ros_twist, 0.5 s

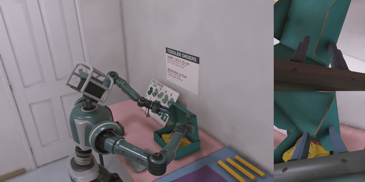R 598 -209 224, 73 60 -34, 63 -77 0, 40. L 591 15 222, 75 -57 -34, 60 80 -1, 41. Base. Camera -196 -1232 1055, 37 84 -41, 90 -43 -8

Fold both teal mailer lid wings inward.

right_twist: {linear: {x: -0.010, y: 0.000, z: -0.003}, angular: {x: 0.00, y: 0.00, z: 0.03}}
right_gripper: {position: 0.040}
left_twist: {linear: {x: -0.009, y: 0.001, z: -0.004}, angular: {x: 0.01, y: 0.01, z: -0.01}}
left_gripper: {position: 0.040}
cmd_vel: {linear: {x: 0.000, y: 0.000}, angular: {z: 0.000}}
